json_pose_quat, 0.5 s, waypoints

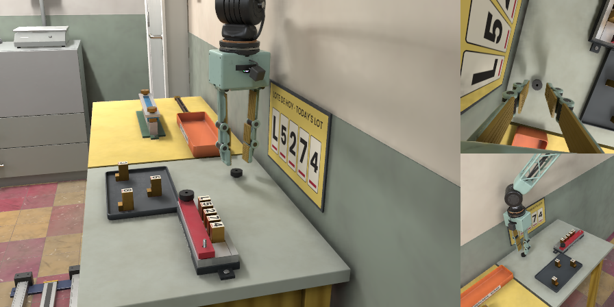R 681 -619 62, -1 2 -100, -14 99 2, 42. Camera -301 -327 443, 90 -25 -35, -27 -96 0
{"arm": {"position": [0.681, -0.619, 0.062], "rotation": [0.004, 0.070, -0.998, -0.008], "gripper": 0.042}}

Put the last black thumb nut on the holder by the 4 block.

{"arm": {"position": [0.681, -0.618, 0.035], "rotation": [-0.002, 0.070, -0.998, -0.002]}}
